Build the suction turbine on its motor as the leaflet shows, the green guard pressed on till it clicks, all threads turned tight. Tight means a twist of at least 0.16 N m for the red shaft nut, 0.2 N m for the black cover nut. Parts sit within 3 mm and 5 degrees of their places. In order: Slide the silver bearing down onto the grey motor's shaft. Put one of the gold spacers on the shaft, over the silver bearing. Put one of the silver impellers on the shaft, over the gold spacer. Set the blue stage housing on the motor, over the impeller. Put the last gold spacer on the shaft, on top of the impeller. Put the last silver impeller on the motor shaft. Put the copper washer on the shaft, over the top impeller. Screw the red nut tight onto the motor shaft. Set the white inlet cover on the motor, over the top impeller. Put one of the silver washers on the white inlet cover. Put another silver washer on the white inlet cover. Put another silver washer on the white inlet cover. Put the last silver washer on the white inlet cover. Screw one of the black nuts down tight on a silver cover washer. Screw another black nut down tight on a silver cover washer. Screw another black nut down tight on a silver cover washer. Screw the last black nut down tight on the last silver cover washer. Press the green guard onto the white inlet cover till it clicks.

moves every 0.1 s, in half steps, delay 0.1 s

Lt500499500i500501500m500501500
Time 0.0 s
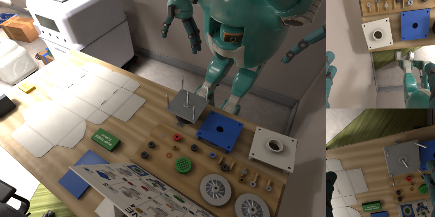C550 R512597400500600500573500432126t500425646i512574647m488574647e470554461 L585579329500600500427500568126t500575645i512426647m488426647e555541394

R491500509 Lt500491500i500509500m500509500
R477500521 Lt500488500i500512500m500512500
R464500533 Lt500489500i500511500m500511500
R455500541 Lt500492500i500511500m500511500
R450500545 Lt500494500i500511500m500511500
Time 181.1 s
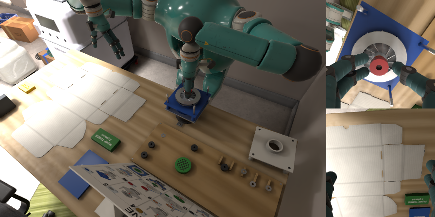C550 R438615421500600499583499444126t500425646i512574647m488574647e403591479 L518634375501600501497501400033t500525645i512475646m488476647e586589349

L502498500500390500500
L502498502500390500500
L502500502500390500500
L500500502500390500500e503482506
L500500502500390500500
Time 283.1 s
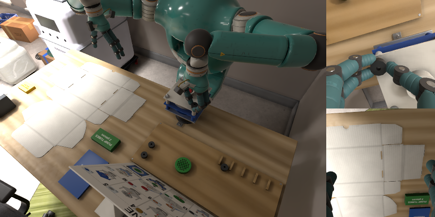C550 R438615421500600499583499444126t500425646i512574647m488574647e403591478 L521634356501600502448499585013t500515644i512485646m488484646e594582352

L502500500500610500500
L502500500500610500500e502502500
L502500500500610500500t500487494i500510496m500510496
L502500498500610500500t500485493i500512496m500512496
L502500498500610500500t500488495i500509497m500510497
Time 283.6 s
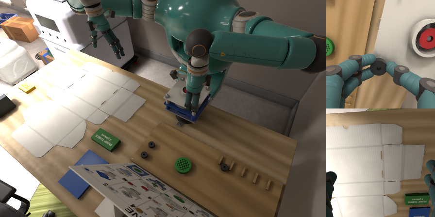C550 R438615421500600499583499444126t500425646i512574647m488574647e403591478 L522634356501600501547498588013t500515645i512485646m488484646e595584351

L502500498500610500500t500487494i500510496m500510496
L500500498500610500500t500485493i500511496m500511496e498506498
L500500498500610500500t500488495i500509497m500509497
L499500496500610500500t500487494m500510496
L499500496500610500500t500485493i500511496m500511496
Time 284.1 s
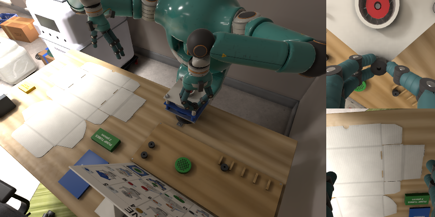C550 R438615421500600499583499444126t500425646i512574647m488574647e403591478 L522634356501600501600499503013t500515645i512485646m488484646e595587350

L498500498500610500500t500483492i500513495m500513495e496504499
L498500498500610500500t500482491
L498500498500610500500i500513495
L498500498500610500500m500513495
L496500499500610500500e492508497
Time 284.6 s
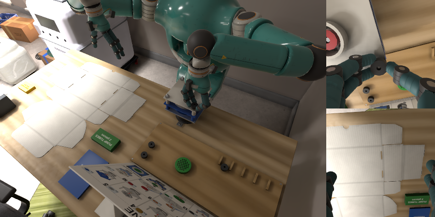C550 R438615421500600499583499444126t500425646i512574647m488574647e403591478 L522634355500600502553501415013t500515644i512485646m488485646e595590350

L496500499500610500500
L496498501498610500500
L496498501498610500500e492508497
L496500501500610500500
L496500501500610500500e496504499
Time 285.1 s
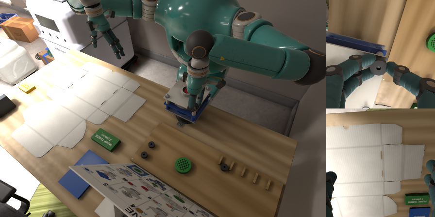C550 R438615421500600499583499444126t500425646i512574647m488574647e403591478 L521634355501600502453502412013t500515644i512485646m488484646e593593349

L496498503500610500500t500487494i500510496m500511496
L498498502500608500500t500496499i500504499m500504499
L498500502500602500500t500501500i500499500m500499500
L498500502498562500500t500502500i500498500m500498500
L500500500500510500500t500503500i500497500m500497500
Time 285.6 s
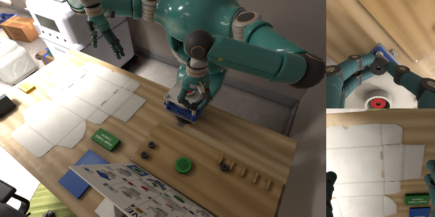C550 R438615421500600499583499444126t500425646i512574647m488574647e403591478 L521634355501600502401501489016t500516645i512483646m488483646e592595348

L500500498500454500500t500504500i500497500m500496500e502492502
L502500498500412500500t500505500i500495500m500495500
L502500498500394500500i500495500
L502502498500392500500t500503501m500498500e508490503
L502500500500390500500t500502501i500499500
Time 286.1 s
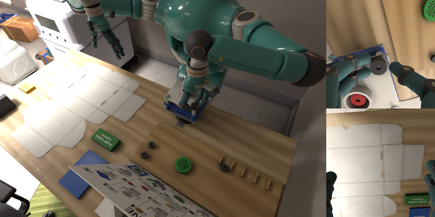C550 R438615421500600499583499444126t500425646i512574647m488574647e403591479 L521634355501600502426502433027t500522645i512477646m488477646e592594348

L502498500500390500500
L502500500500390500500e506488503
L502500500500390500500
L502500502500392500500
L502500502500392500500e506490503
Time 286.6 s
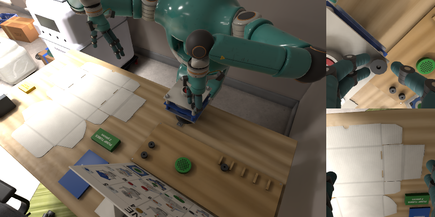C550 R438615421500600499583499444126t500425646i512574647m488574647e403591479 L521634355501600501521501402029t500524646i512477646m488477646e594591349

L502500502500390500500
L502500502500390500500
L500500502500392500500e503486504
L500500502500392500500
L500500502500390500500
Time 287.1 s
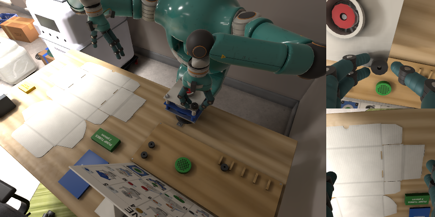C550 R438615421500600499583499444126t500425646i512574647m488574647e403591478 L522634355501600501595499469029t500524646i512477646m488477646e594588350

L500500502500390502500
L498500502500390502500
L498500502500390500500e503486504
L498500502500390500500
L498500502500390500500
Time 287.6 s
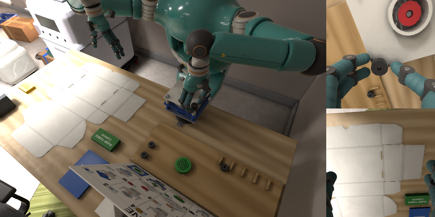C550 R438615421500600499583499444126t500425646i512574647m488574647e403591478 L522634356501600501575499566029t500524646i512477646m488477646e595586351

L498500500500392500500
L498500500500392500500
L498500500500390500500e503486504
L498500498500390500500
L498498498500392500500
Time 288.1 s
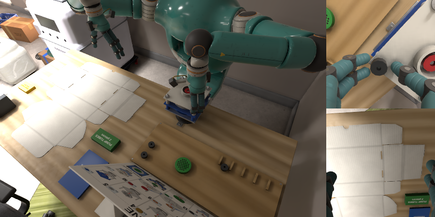C550 R438615421500600499583499444126t500425646i512574647m488574647e403591478 L521634356501600501481499598029t500524646i512477646m488477646e595584351

L498500498500392500500t500496500i500504500m500503500
L498500498500390500500t500495500i500505500m500504500e503488504
L498500498500398500500t500495500
L500500498498436500500t500495500i500505500m500504500
Lt500495500i500505500m500504500
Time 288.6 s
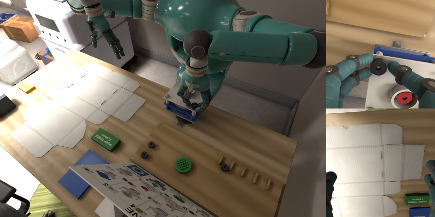C550 R438615421500600499583499444126t500425646i512574647m488574647e403591478 L521634356501600502408500540020t500519646i512481646m488481646e594581352

L500500500500496500500t500497500i500499500m500504500
Lt500495498i500503499m500502499
Lt500487495i500509497m500508497
L500500500500508500500t500485493i500512496m500511496
L500500502500548500500
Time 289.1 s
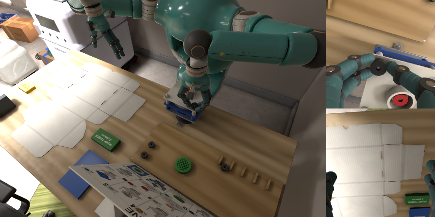C550 R438615421500600499583499444126t500425646i512574647m488574647e403591479 L521634355501600501407501536016t500516645i512484646m488482646e594581352

L502500502500588500500t500485493i500512496m500512496
L502500502500606500500i500511496
L502500502500610500500t500486494i500510496e502504500
L502500502500610500500t500484493i500512496m500512496
L502498500500610500500t500485494i500510496m500511496
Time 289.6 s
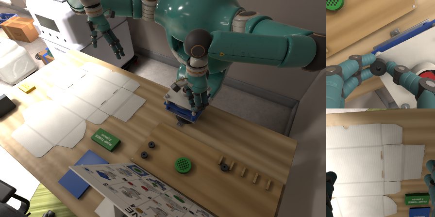C550 R438615421500600499583499444126t500425646i512574647m488574647e403591478 L521634356501600501467499594014t500515645i512485646m488483646e594583351

L502498500500610500500t500486494
L502500498500610500500t500484493e502508498
L502500498500610500500t500482492i500512495m500513495
L502500498500610500500t500480491i500513495m500514495
L501500496500610500500t500479490i500514494m500515494e498508498
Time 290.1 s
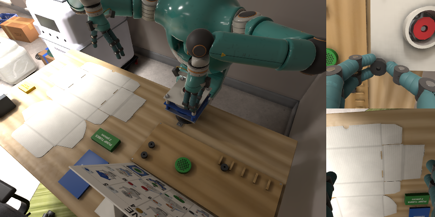C550 R438615421500600499583499444126t500425646i512574647m488574647e403591478 L522634356501600501565499576013t500515645i512485646m488484646e595585351

L499498496500608500500
L499498496500610500500
L499498496500610500500e498506498
L497498496500610500500
L497498496500610500500
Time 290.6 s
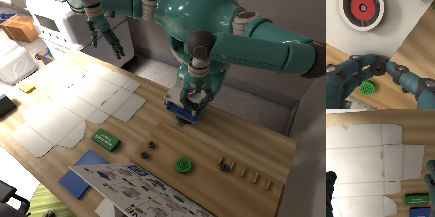C550 R438615421500600499583499444126t500425646i512574647m488574647e403591478 L522634356501600502598499482013t500515645i512485646m488484646e595588350

L497498496500610500500e500506498
L495498497500610500500
L496498499500610500500
L496498499500610500500
L496498499500610500500e498504498
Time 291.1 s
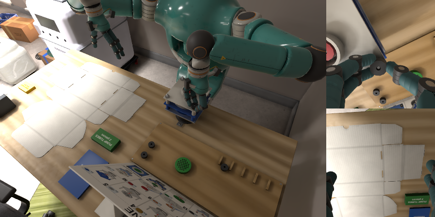C550 R438615421500600499583499444126t500425646i512574647m488574647e403591478 L522634355501600502534501406013t500515645i512485646m488484646e594591349

L496498501500610502500
L496498501500610500500
L496500501500610500500
L496498503500610500500t500482492i500512496m500513495e496504499
L496498503500610500500t500486494i500510497m500510496
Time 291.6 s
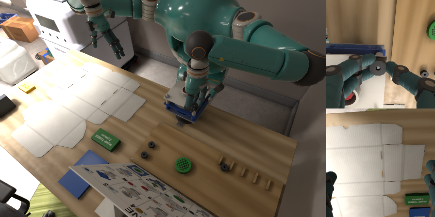C550 R438615421500600499583499444126t500425646i512574647m488574647e403591478 L521634355501600502436502424013t500515645i512485646m488484646e593593349

L496498503500610500500t500495498i500503499m500504499
L498498502500602500500t500501500i500500499m500499500
L500500502500562500500t500502500i500498500m500498500
L500500500500510500500t500503500i500498500m500497500
L500500498500454500500t500504500i500497500m500496500e502492502
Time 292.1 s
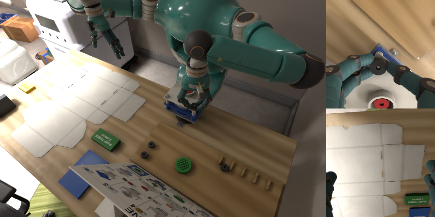C550 R438615421500600499583499444126t500425646i512574647m488574647e403591478 L521634355501600502400501492018t500517645i512482646m488481646e591596348

L502500498500412500500t500507500i500495500m500494500
L502500500500394500500i500494500m500496500
L502500500500390500500i500497500m500499500e506488503
L502500498500390500500
L502500500500390500500
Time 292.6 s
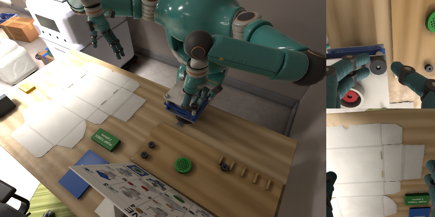C550 R438615421500600499583499444126t500425646i512574647m488574647e403591478 L521634355501600502442502419030t500524645i512477646m488476646e593593349

L502500500500390500500
L502500500500392500500e505488503
L502500500500392500500
L504500501500390500500
L502500502500390500500e505488503
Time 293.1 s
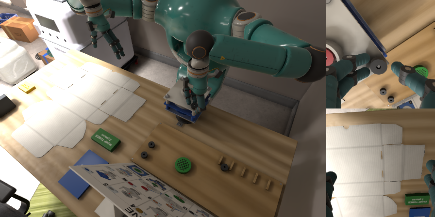C550 R438615421500600499583499444126t500425646i512574647m488574647e403591478 L522634355501600501540501408030t500524645i512477646m488477646e594591349

L500500502500390500500
L500500502500392500500
L503500504500392500500e506490503
L501500504500390500500
L498500502500390500500
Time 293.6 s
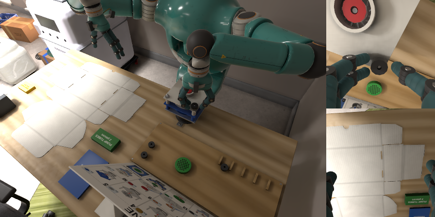C550 R438615421500600499583499444126t500425646i512574647m488574647e403591478 L522634356501600501599499488030t500524645i512477646m488477646e595588350

L498500502500390500500e505488503
L498500500500390500500
L498498500500392500500
L498500502500392502500
L498500502500390500500
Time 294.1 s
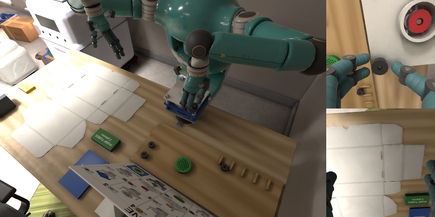C550 R438615421500600499583499444126t500425646i512574647m488574647e403591478 L522634356501600502560498580030t500524645i512477646m488477646e595586351

L498500500500390500500e499484504
L498500498500392500500
L498500500500390500500
L498500498500390500500
L498500498500390500500t500496500i500504500m500504500
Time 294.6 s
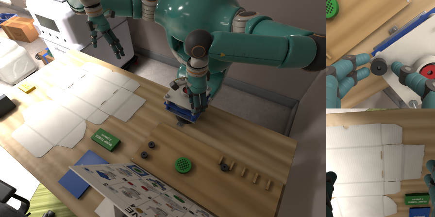C550 R438615421500600499583499444126t500425646i512574647m488574647e403591478 L521634356501600502461499592030t500524645i512477646m488477646e595583351

L498500498500392500500t500495500i500505500e503488504
L500500498500400500500m500504500
L500500498498436500500t500495500i500505500m500504500
Lt500495500i500505500m500504500
L500500500500496500500t500495500i500505500m500499500
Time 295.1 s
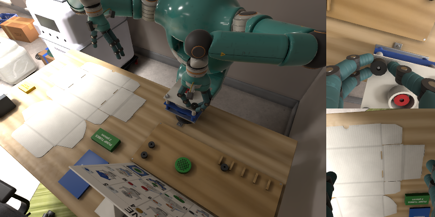C550 R438615421500600499583499444126t500425646i512574647m488574647e403591478 L521634355501600501407500536019t500518645i512482647m488481646e595581352

Lt500497499i500502499m500502499
Lt500490496i500508497m500509497
L500500500500508500500t500484493i500512495m500514496
L500500502500546500500t500481491i500515494m500516494
L501500504500588500500
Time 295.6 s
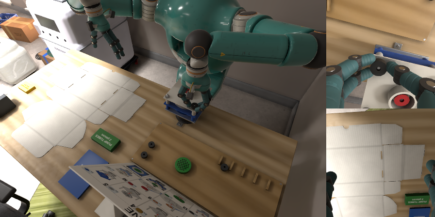C550 R438615421500600499583499444126t500425646i512574647m488574647e403591478 L521634355501600501409500542015t500516645i512485646m488483646e595581352

L501500504500606500500t500480491i500514495m500516494e500506498
L502498502500608500500t500478489i500516494m500519493
L502498502500608500500t500475487i500517493m500521492
L504498501500608500500t500478489i500514494m500519493
L504498501500608500500t500475487i500515493m500521491e502504500
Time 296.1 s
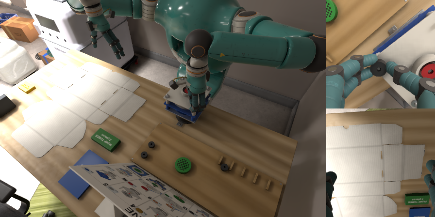C550 R438615421500600499583499444126t500425646i512574647m488574647e403591479 L521634356501600502486499599013t500515645i512487645m488483646e594584351

L504498499500606500500t500473485i500517492m500523490
L504498497500606500500
L504498497500608500500
L503498495500608500500e504504499
L503498495500608500500
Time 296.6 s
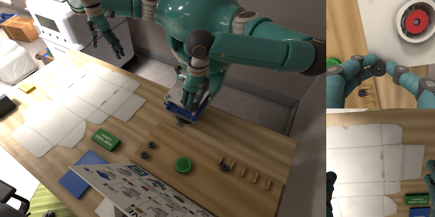C550 R438615421500600499583499444126t500425646i512574647m488574647e403591478 L522634357501600502577498563012t500515645i512488645m488483646e595586351

L501498494498608500500
L501498494498608500500
L499498494500608500500e496504499
L497498492500608500500
L497498492500608500500
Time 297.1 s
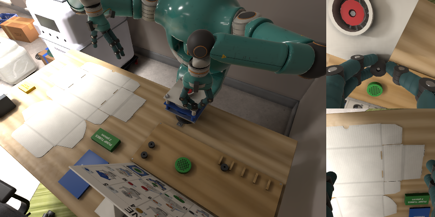C550 R438615421500600499583499444126t500425646i512574647m488574647e403591478 L522634356501600502594500466012t500515645i512488645m488483646e595588350

L495498495500608500500
L495498495500608500500e498504498
L496498499500608500500
L498498500498608500500i500521491m500520491
L498498500500610500500
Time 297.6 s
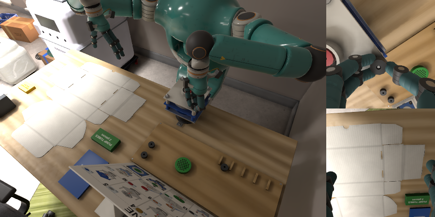C550 R437615421500600499583499444126t500425646i512574647m488574647e403591478 L522634355501600502521501402012t500514644i512485646m488486646e594590349

L498498500500610500500
L500498500500610500500e498506498
L500498500500610500500i500525489m500517492
L504500497498602500500i500528487m500511494
L507500495498564500500i500531486m500506497
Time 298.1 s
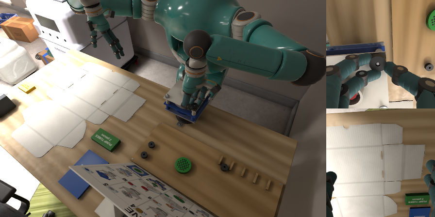C550 R437615422500600499583499444126t500425646i512574647m488574647e403591479 L520634356501600502427502431007t500513644i512479647m488497641e592593349

Li500533485m500498502
Lm500496503
hold
Lt500481490i500526489m500496502
Lt500493497i500509497m500499500
Lt500501500i500499500
Lt500502500i500498500m500497500
Lt500503500i500497500m500496501
Lt500503500i500496500m500494501
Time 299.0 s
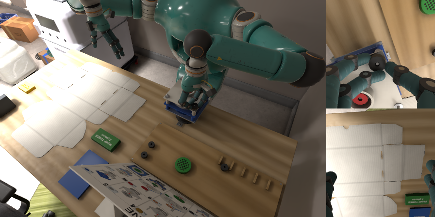C550 R437615421500600499583499444126t500425646i512574647m488574647e403591479 L520634356500600502415501447009t500515644i512477648m488500640e592595348

Lt500511500i500492499m500477505
Lt500510501i500496499m500469506
Lt500508501i500500499m500464507
Lm500463507
L507506495500492500500m500478505
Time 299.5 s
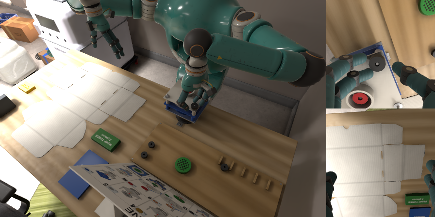C550 R437615421500600499583499444126t500425646i512574647m488574647e403591479 L521634355501600501416501446036t500526645i512472647m488474645e592594348

L500500500500454500500m500502501e500492502
L500500500500414500500m500511500
L502500500500396500500m500511499
L504500499500396500500e505486503
L502500500500396500500
